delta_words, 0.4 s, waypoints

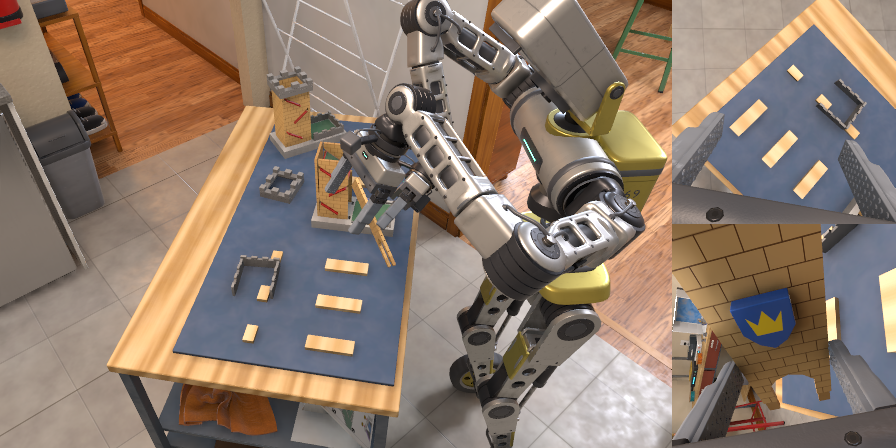R 91 833 868, -66 43 -62, -8 78 62, 71. L 11 647 721, -49 86 -14, -39 -7 92, 95. Base. Camera 1001, 0 69 72, 100 0 0

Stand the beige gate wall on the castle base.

R left 18 down 9 away 86 tipaway 19 cw 14 tipleft 9 close 10 L right 0 B500500500
